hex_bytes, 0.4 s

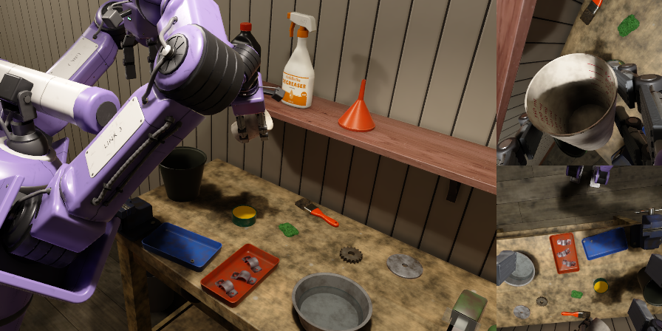R -178 295 856, 0 100 0, -52 0 86, 128. L 32 479 1111, 15 83 55, 9 54 -84, 71. Camera 881, 2 48 88, 100 -4 0

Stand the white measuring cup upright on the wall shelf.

8007FF800800800800001C6763D73B761AF03D67BF
